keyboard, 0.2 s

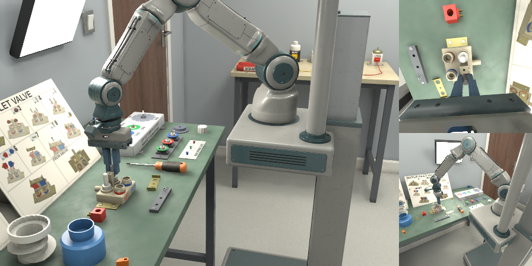R -245 532 1090, 1 100 0, -97 1 23, 12. Base. Camera 603, 0 36 93, 100 0 0

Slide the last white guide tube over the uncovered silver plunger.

> f3 x12
